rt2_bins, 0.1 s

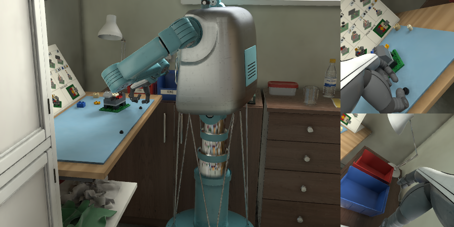R 300 -468 284, 0 0 -100, 100 0 0, 96, tips 15 -12 123, 21 106 124, 4 106 125. L 340 83 30, 0 0 -100, -99 -12 0, 8, tips 17 -30 107, 18 -63 108, 7 -43 74. Base. Camera -590 1696 557, 41 -86 -29, -90 -43 0

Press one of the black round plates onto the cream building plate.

0 128 128 128 128 128 128 0 128 128 128 128 128 128 128 128 128 128 128 128 128 128 128 240 128 128 128 128 128 128 128 128 128 128 128 128
